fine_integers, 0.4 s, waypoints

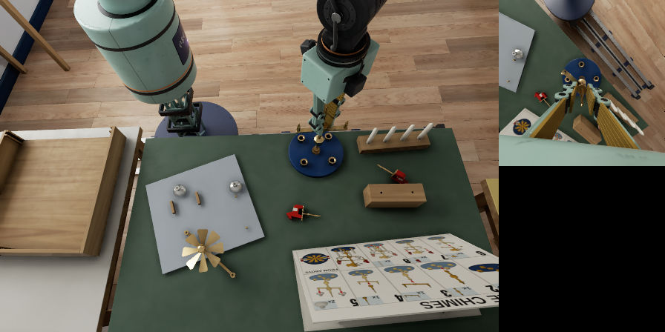R 586 -396 976, 1 0 -100, 78 62 0, 25. Camera 466 -801 1602, -10 41 -91, 99 3 -10
58570,-39555,97616,13600,28256,3,2515

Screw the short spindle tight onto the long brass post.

58573,-39576,97620,16256,26819,-10,1334
